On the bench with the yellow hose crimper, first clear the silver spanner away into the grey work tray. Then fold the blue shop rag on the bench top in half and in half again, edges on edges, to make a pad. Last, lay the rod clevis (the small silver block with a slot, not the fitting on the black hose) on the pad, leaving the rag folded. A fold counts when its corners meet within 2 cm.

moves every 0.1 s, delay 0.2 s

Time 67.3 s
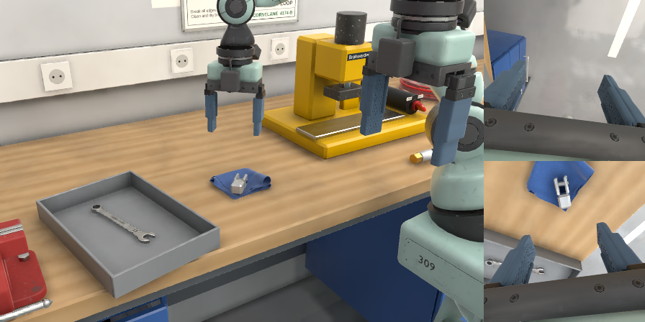C524 R496582464499600495598500479080e568501468 L547553376500600500553500415094e619498356

done
